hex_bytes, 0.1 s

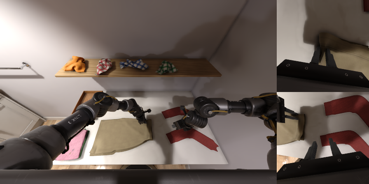R 269 637 260, -10 96 25, 94 1 35, 40. L 63 811 367, 37 93 2, 3 1 -100, 19. Base. Head 0 48. Camera 1609, 0 74 67, 100 0 0

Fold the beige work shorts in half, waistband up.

800800800800800800A227FF8117FE800800800E0E800800800800800
